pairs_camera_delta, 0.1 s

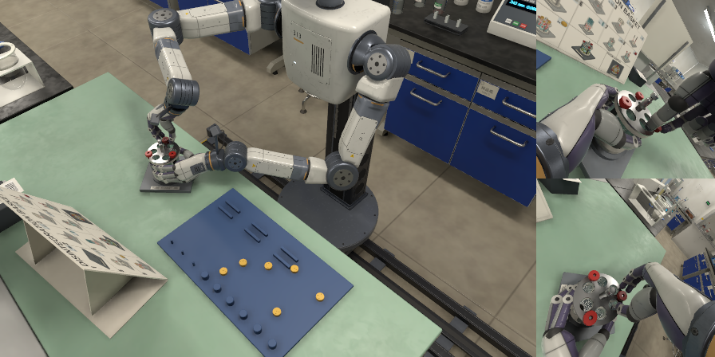R -312 -124 1331, 5 67 74, -86 -35 38, 27, tips 15 26 124, 24 68 125, 6 68 125, -10 40 66, -21 39 59. L -313 -61 1337, -79 -26 55, 57 -63 53, 77, tips 15 -1 125, 21 -93 126, 4 -94 126, -13 -94 122, -27 -90 109. Base. Camera 1008, -6 -67 -74

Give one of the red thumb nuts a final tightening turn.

R: position x=-1 y=-7 z=-8 rotation rx=-0.4 ry=-5.4 rz=-5.9 grip=+1 thumb thumb_x=+0 thumb_y=+0 thumb_z=+0 index index_x=+0 index_y=+0 index_z=+0 middle middle_x=+0 middle_y=+0 middle_z=+0 little little_x=+0 little_y=+0 little_z=+0 | L: position x=+0 y=+0 z=+0 rotation rx=+0.1 ry=+0.0 rz=+0.0 grip=-15 thumb thumb_x=+0 thumb_y=-20 thumb_z=+0 index index_x=+0 index_y=+9 index_z=+1 middle middle_x=+1 middle_y=+5 middle_z=+0 ring ring_x=+1 ring_y=+3 ring_z=+0 little little_x=-1 little_y=-1 little_z=+0 | base forward=+0 left=+0 turn_left=+0.0
